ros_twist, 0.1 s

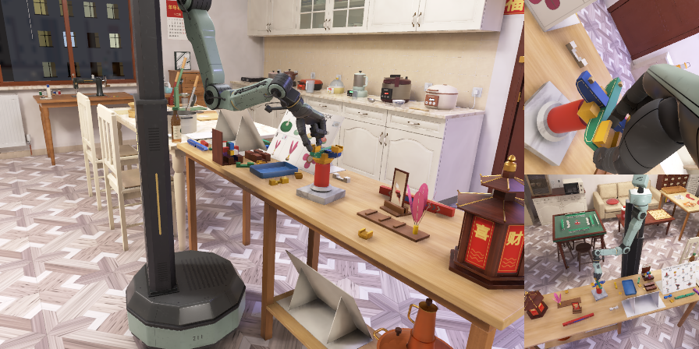R 434 -445 215, 16 -34 -93, 92 40 1, 19, tips 19 29 149, 21 80 150, 8 53 79, -13 49 71. Base. Camera -231 -1714 556, 32 89 -31, 94 -33 2

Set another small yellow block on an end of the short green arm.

twist: {linear: {x: 0.000, y: 0.000, z: 0.000}, angular: {x: 0.00, y: 0.00, z: 0.00}}
gripper: {position: 0.030}
thumb: {thumb_x: -0.001, thumb_y: -0.027, thumb_z: 0.000}
index: {index_x: 0.000, index_y: 0.024, index_z: 0.000}
middle: {middle_x: 0.000, middle_y: -0.010, middle_z: 0.040}
ring: {ring_x: 0.000, ring_y: -0.010, ring_z: 0.030}
cmd_vel: {linear: {x: 0.000, y: 0.000}, angular: {z: 0.00}}
